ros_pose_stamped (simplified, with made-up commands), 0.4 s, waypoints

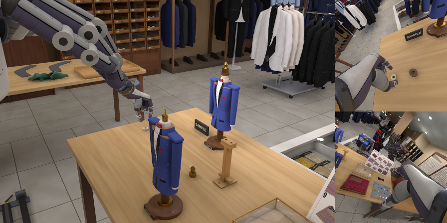R 448 -431 1367, 32 11 -94, 89 32 34, 96, tips 15 -12 123, 21 106 124, 4 106 125, -13 107 122, -28 104 102. L 467 482 926, 13 -13 -98, -69 -73 0, 23, tips 15 -21 124, 15 -73 125, 6 -44 74, -10 -40 66, -21 -39 59. Camera 551 -670 1458, 1 92 -40, 100 -1 0
right_pose: {position: {x: 0.4483, y: -0.4312, z: 1.3668}, orientation: {x: 0.567, y: 0.806, z: 0.140, w: 0.098}}
right_gripper: {position: 0.0960}
right_thumb: {thumb_x: 0.0150, thumb_y: -0.0120, thumb_z: 0.1231}
right_index: {index_x: 0.0211, index_y: 0.1057, index_z: 0.1242}
right_middle: {middle_x: 0.0040, middle_y: 0.1063, middle_z: 0.1253}
right_ring: {ring_x: -0.0125, ring_y: 0.1067, ring_z: 0.1216}
right_little: {little_x: -0.0281, little_y: 0.1044, little_z: 0.1022}
left_pose: {position: {x: 0.4674, y: 0.4816, z: 0.9263}, orientation: {x: 0.925, y: -0.369, z: 0.085, w: 0.035}}
left_gripper: {position: 0.0228}
left_thumb: {thumb_x: 0.0149, thumb_y: -0.0206, thumb_z: 0.1241}
left_index: {index_x: 0.0149, index_y: -0.0730, index_z: 0.1252}
left_middle: {middle_x: 0.0064, middle_y: -0.0437, middle_z: 0.0745}
left_ring: {ring_x: -0.0098, ring_y: -0.0402, ring_z: 0.0662}
left_little: {little_x: -0.0213, little_y: -0.0389, little_z: 0.0591}

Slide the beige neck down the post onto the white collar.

right_pose: {position: {x: 0.4486, y: -0.4311, z: 1.3666}, orientation: {x: 0.567, y: 0.806, z: 0.139, w: 0.098}}
right_thumb: {thumb_x: 0.0149, thumb_y: -0.0120, thumb_z: 0.1231}
left_pose: {position: {x: 0.4637, y: 0.5041, z: 0.8994}, orientation: {x: 0.935, y: -0.345, z: 0.082, w: 0.030}}
left_gripper: {position: 0.0230}
left_thumb: {thumb_x: 0.0147, thumb_y: -0.0204, thumb_z: 0.1242}
left_index: {index_x: 0.0144, index_y: -0.0735, index_z: 0.1251}
left_middle: {middle_x: 0.0064, middle_y: -0.0437, middle_z: 0.0746}
left_ring: {ring_x: -0.0098, ring_y: -0.0402, ring_z: 0.0664}
left_little: {little_x: -0.0210, little_y: -0.0389, little_z: 0.0591}
